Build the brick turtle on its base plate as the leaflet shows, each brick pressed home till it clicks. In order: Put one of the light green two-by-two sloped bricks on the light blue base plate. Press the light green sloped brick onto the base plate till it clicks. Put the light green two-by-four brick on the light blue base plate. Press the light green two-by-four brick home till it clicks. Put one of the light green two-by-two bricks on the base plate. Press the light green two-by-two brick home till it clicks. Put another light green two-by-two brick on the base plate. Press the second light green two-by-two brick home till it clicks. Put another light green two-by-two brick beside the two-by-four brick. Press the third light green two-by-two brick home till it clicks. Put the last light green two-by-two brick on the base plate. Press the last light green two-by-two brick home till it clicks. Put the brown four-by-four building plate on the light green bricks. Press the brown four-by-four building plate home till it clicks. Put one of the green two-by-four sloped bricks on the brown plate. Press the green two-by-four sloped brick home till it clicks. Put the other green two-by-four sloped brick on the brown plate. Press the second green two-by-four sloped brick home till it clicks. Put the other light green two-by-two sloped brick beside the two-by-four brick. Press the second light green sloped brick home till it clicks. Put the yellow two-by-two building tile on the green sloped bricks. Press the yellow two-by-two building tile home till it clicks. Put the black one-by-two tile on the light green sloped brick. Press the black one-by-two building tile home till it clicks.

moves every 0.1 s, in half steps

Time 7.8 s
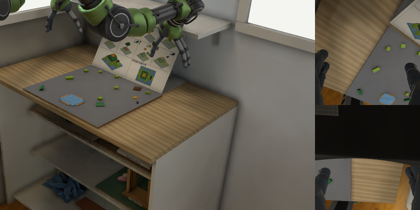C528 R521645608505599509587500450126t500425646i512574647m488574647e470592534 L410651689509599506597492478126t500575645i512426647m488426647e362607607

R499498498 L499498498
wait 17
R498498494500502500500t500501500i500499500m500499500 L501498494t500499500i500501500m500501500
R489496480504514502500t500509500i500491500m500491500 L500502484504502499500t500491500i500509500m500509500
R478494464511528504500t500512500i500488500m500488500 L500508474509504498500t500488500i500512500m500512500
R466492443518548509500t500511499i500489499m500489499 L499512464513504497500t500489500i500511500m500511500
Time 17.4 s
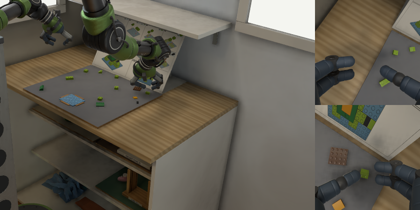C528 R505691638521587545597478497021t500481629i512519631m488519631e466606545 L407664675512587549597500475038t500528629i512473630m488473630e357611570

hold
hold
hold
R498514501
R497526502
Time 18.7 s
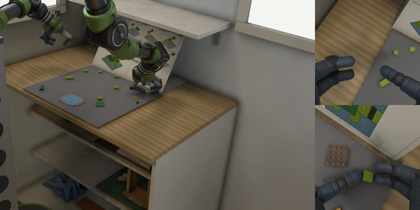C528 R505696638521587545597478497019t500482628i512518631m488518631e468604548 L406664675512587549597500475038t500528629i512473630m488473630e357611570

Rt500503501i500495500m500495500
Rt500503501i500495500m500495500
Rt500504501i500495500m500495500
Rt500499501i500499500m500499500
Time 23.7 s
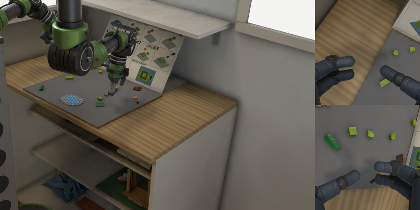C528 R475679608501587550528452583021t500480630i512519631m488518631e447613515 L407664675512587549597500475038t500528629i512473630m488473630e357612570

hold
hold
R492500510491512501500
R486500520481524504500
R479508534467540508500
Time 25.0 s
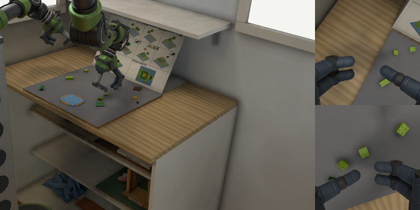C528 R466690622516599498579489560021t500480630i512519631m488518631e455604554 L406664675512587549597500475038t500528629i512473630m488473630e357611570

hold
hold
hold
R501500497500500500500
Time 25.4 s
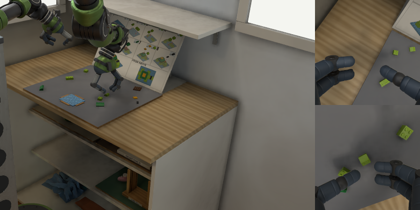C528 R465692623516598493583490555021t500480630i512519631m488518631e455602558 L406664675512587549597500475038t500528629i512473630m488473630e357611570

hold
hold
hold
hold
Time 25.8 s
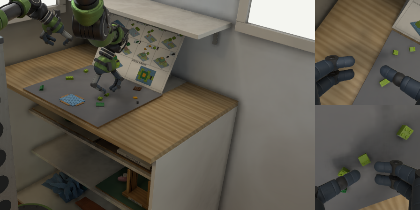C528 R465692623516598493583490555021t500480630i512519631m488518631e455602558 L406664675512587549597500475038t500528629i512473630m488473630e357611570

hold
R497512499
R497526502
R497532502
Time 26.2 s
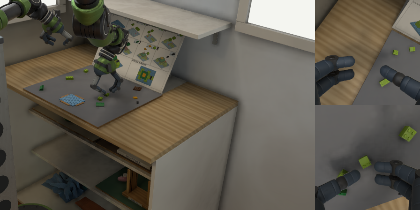C528 R465694624516598493583490555021t500480630i512519631m488518631e455601559 L406664675512587549597500475038t500528629i512473630m488473630e357611570

R498530501
hold
R499510498
hold
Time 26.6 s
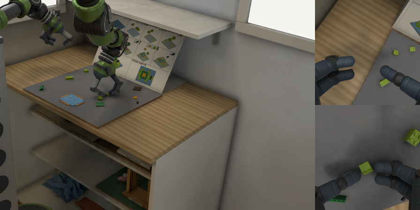C528 R465697624516598493583490555020t500481629i512519631m488518631e456600562 L406664675512587549597500475038t500528629i512473630m488473630e357611570

hold
hold
Rt500502502i500495500m500495500
Rt500503501m500494499
Rt500503501i500495499m500494499
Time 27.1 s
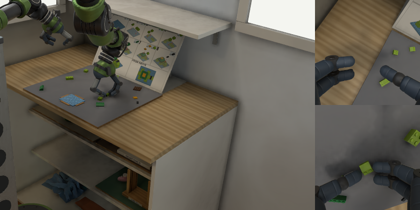C528 R464697624516598493583490555014t500484628i512515631m488515631e456600563 L406664675512587549597500475038t500528629i512473630m488473630e357611570

Rt500504501i500495500m500496500
hold
Rt500499500i500499499m500499499
R502502496t500500499i500498498
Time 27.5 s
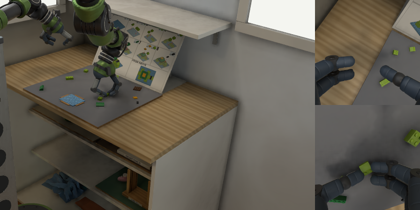C528 R464697624516598493583490555009t500486629i512513632m488511631e456600563 L406664675512587549597500475038t500528629i512473630m488473630e357611570

R502496496
R501486497t500502500i500497499m500498500
R501476497
R495470496t500502500m500499500
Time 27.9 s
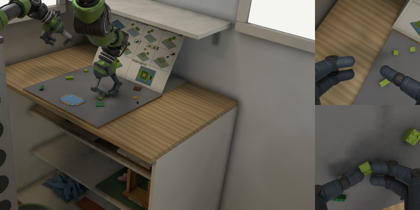C528 R465696624516598493583490555008t500486628i512513631m488510630e456600561 L407664675512587549597500475038t500528629i512473630m488473630e357612570

R479472492504500500500t500501500
R455476483508502502500
R426480475514504503500
R403484467515506505500
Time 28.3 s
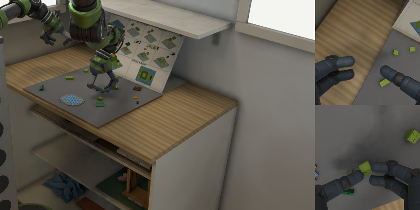C528 R460692623516599496584489554008t500486629i512513631m488509630e453604554 L406664675512587549597500475038t500528629i512473630m488473630e357611570

R387488463512508504500
R379492463507510503500
R377496462496510500500
R381500465487510498500
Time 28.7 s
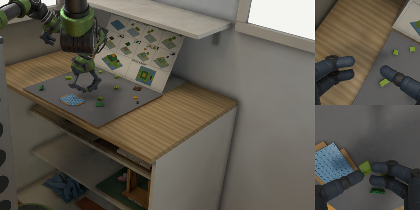C528 R442690617514599500586488549008t500486629i512513631m488509630e447609543 L406664675512587549597500475038t500528629i512473630m488473630e357611570

R397504469485508498500
R417508475487506498500
R447516483
R472520489
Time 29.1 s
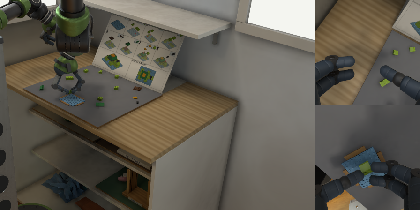C528 R428692613516598492588489547008t500486629i512513631m488509630e444608544 L406664675512587549597500475038t500528629i512473630m488473630e357612570

R490518495
hold
hold
hold
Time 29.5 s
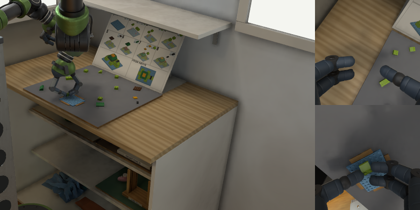C528 R426694613516598492588490547008t500486629i512513631m488509630e443608545 L406664675512587549597500475038t500528629i512473630m488473630e357611570

hold
R497502499500504500500
R497504502500508500500
R497504502
R498504501
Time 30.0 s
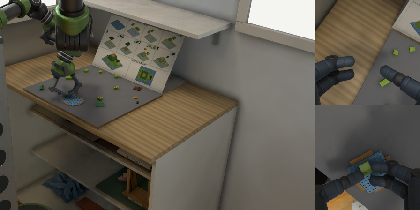C528 R426695613515598491589490545008t500486629i512513631m488509630e443608546 L406664675512587549597500475038t500528629i512473630m488473630e357611570

R499504498
R499506498
R499506498
hold
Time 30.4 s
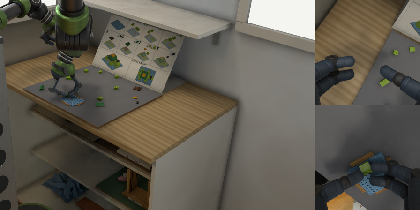C528 R426696613515598491589490544008t500486629i512513631m488509630e443608546 L406664675512587549597500475038t500528629i512473630m488473630e357611570

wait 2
Ri500498499
R501498497i500499500
Rt500499500i500501500m500501500
Rt500497500i500502500m500503500
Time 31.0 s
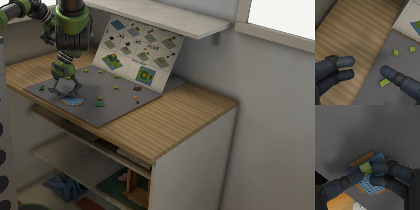C528 R426696613515598491589490544010t500485629i512514631m488510630e443608546 L406664675512587549597500475038t500528629i512473630m488473630e357612570

Rt500496500i500504500m500504500
R499496498t500495500i500505500m500505500
R499488498m500508500
R500478500m500507501
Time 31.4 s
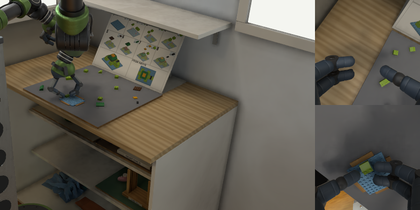C528 R426695613515598491589490544020t500480629i512519631m488517630e443608546 L406664675512587549597500475038t500528629i512473630m488473630e357612570

R505472509501490502500t500499501
R511468519500480504500t500499501
R518468534500462507500i500501499
R525472546500450512500
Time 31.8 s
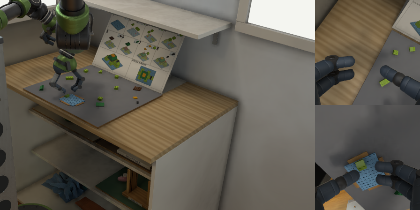C528 R427690617514599493584492554023t500479630i512520631m488520631e443607547 L406664675512587549597500475038t500528629i512473630m488473630e357611570

R529478555499440514500
R529484555499440514500
R520488541499454510500
hold
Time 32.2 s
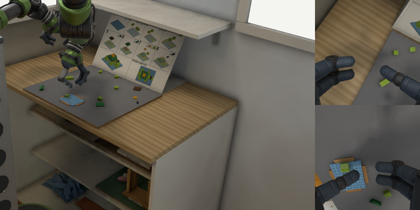C528 R431688625508600496565498576024t500479630i512520630m488520631e444602559 L406664676512587549597500475038t500528629i512473630m488473630e357611570

hold
hold
hold
hold
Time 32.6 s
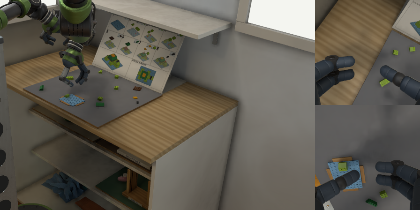C528 R432688625508600496563498578024t500479630i512520630m488520631e444601560 L406664675512587549597500475038t500528629i512473630m488473630e357611570

hold
hold
R502500499
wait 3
R502498496t500496500i500504500m500504500
R502498496500502500500t500487500i500512500m500513500
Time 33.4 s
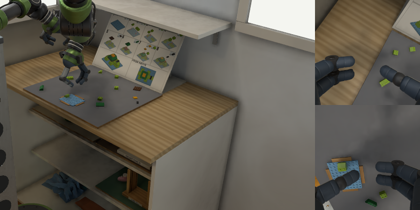C528 R432688626508600496563498578024t500479630i512520630m488520631e444601561 L406664675512587549597500475038t500528629i512473630m488473630e357611570

Rt500480512i500520512m500520512
Rt500482515i500520516m500521516
R501502497
R501508497t500493505i500506505
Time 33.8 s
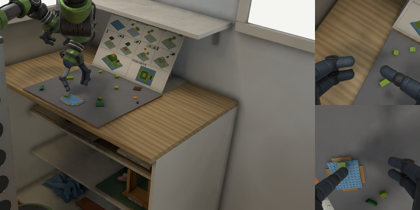C528 R432688625508600496564498577067t500459642i512542644m488542644e444601561 L406664675512587549597500475038t500528629i512473630m488473630e357611570

R501514497
R501518497t500498501
R501522497
R501524497
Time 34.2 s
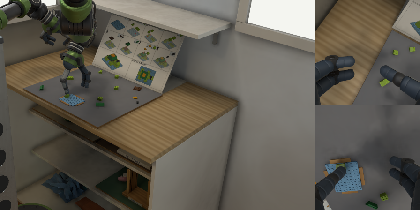C528 R432690625508600496564498577074t500454645i512545646m488545647e444600562 L406664675512587549597500475038t500528629i512473630m488473630e357611570

R501530497
R501532497
R500532496
Rt500501502
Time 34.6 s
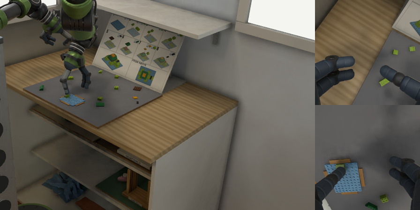C528 R432691626506600493563502577075t500453644i512545646m488545647e444598566 L407664675512586549597500475038t500528629i512473630m488473630e357611570

hold
hold
R499518494t500501503
R499508494
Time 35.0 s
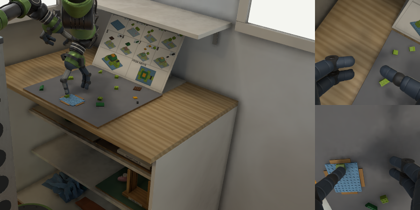C528 R432691626505600492563503578075t500453644i512545646m488545647e444597567 L407664675512586549597500475038t500528629i512473630m488473630e357611570

R499498494t500501503
R499490494t500501502
R498482492
R495474491
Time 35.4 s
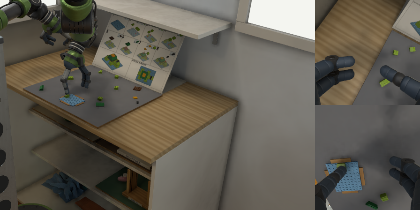C528 R432690625507600494564500577074t500454647i512545646m488545647e444600563 L406664676512587549597500475038t500528629i512473630m488473630e357612570

R492466486t500500499
R487466482
R490476483
Rt500499499
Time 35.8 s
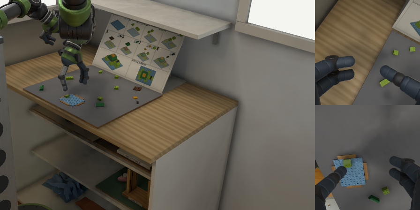C528 R430685623508600496564498577074t500455646i512545646m488545647e444603557 L406664675512587549597500475038t500528629i512473630m488473630e357612570

hold
hold
hold
R509488495514498503500t500503497i500494495m500496496 L512514486494492501500
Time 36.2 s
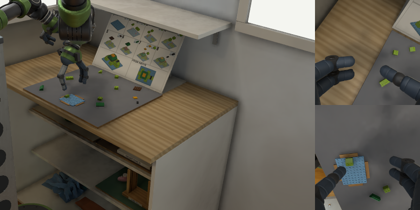C528 R430684623508600496564498577074t500454646i512545646m488545647e444603556 L406664675512587549597500475038t500528629i512473630m488473630e357611570

R521478488529496506500t500512486i500486485m500488486 L526534473488484503500
R544468476549486508500t500513485m500488485 L541564456479472504500
R566462462564478506500t500511488i500490490m500490489 L550586447475462506500
R592460451571466497500t500502499i500502500m500502500 L555602441474458511500
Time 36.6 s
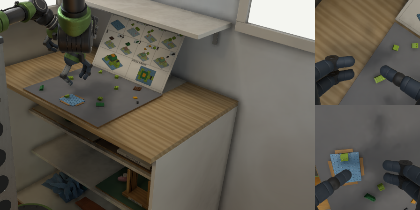C528 R434681622505599511561488578049t500466633i512531633m488532633e446609541 L410670672507590543599500484038t500528629i512473630m488473630e355612571

R612460442568456485500t500503499i500498498m500498499 L555608444475458517500
R629460436559450469500t500501499i500496499 L546598453480466517500
R641462431544446457500t500502497i500497498m500497497 L535582465487476513500
R650464431526446447500t500501499i500497500m500498499 L520554479492486507500
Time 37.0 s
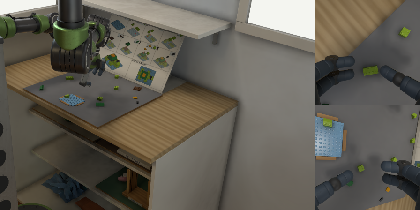C528 R454675613506587549537453580042t500470630i512528631m488530631e447613515 L418688663490595530599509506038t500528629i512473630m488473630e356612578

R653466428509448441500t500504498i500498499m500497499
R654470430490450436500t500510496i500494498m500493498
R652472431474452434500t500502499i500498499m500498499
R652474434462456434500t500505498i500495499m500495499
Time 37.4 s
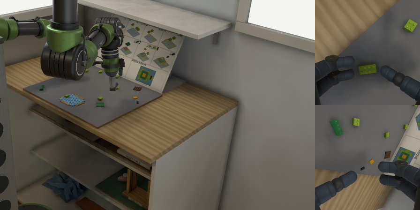C528 R477670603518583553498447584031t500476627i512524629m488525630e444612505 L419691661488595529599510509038t500528629i512473630m488473630e357613579

R650476435453458437500t500497502i500502501m500501501
R648478436446462442500
R645478438442466446500
R628482446445474456500
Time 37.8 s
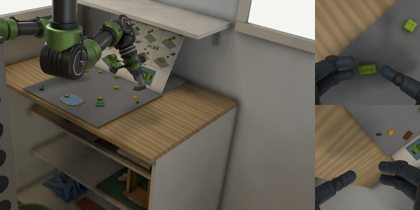C528 R498667594532586540468470590034t500474629i512525630m488525630e444612507 L419691662488595529599510509038t500528629i512473630m488473630e357613579

R604484456454484467500
R567490471469492479500
R536494485
hold
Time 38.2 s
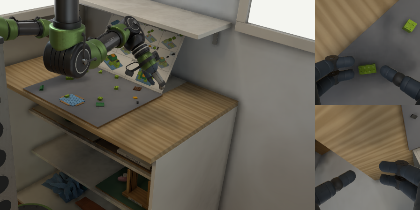C528 R514665587544587523457498590035t500473629i512526630m488526630e445613512 L419691662488595529599510509038t500528629i512473630m488473630e357613579

hold
hold
hold
L498514497500498500500
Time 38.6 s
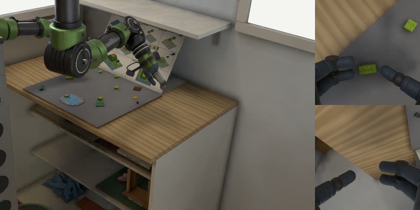C528 R514664587545587522457500590035t500473629i512526630m488526630e445613512 L419691661488595529599510509038t500528629i512473630m488473630e357613579

L497528495
L497534495
L498530497
L499518498
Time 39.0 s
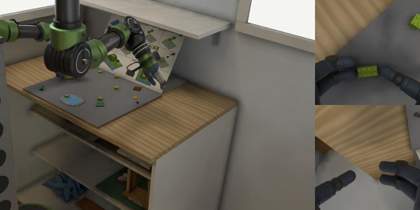C528 R514664587545587522457500590035t500473629i512526630m488526630e445613512 L419696661487595528599510510038t500528629i512473630m488473630e357613580

L499510498
hold
Lt500501501
hold
Lt500502501
Lt500497501i500504500m500504500
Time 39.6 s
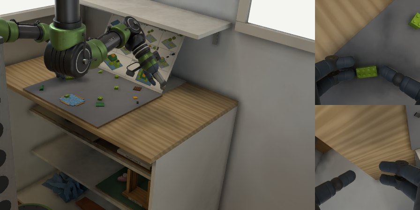C528 R514664587545587522457500590035t500473629i512526630m488526630e446613512 L419696661488595529599509510036t500527629i512473630m488473630e357613580

Lt500496501i500505500m500505500
hold
Lt500496500i500505500m500505500
Lt500500501i500501500m500501500
